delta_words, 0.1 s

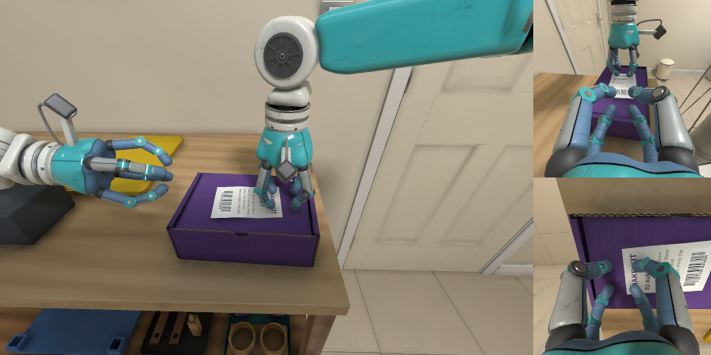R 28 243 289, 1 100 1, -66 0 76, 38, tips 0 -27 123, 27 0 123, 0 25 123, -26 0 123. L -159 190 274, 97 20 11, 22 -68 -70, 27, tips 0 20 123, 20 0 123, 0 -20 123, -20 0 123. Base. Head 0 36. Camera 334, 0 58 81, 100 0 0

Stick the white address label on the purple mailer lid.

R left 14 up 10 tipnear 1 open 9t500500500i500500500m500508503r498500501 L left 33 up 13 near 7 tipaway 0 open 7t500504500i504500500m500496500r496500500 B500500500 E500500
